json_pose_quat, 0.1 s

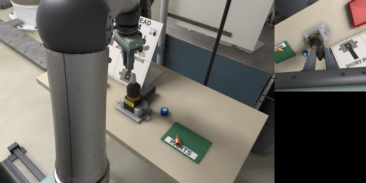R 418 206 217, 0 0 -100, 35 94 0, 20. Camera -49 -219 674, 57 47 -68, 64 -77 0
{"arm": {"position": [0.418, 0.206, 0.217], "rotation": [0.001, -0.176, -0.984, -0.001], "gripper": 0.020}}

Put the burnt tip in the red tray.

{"arm": {"position": [0.415, 0.252, 0.209], "rotation": [0.001, -0.290, -0.957, -0.001], "gripper": 0.000}}
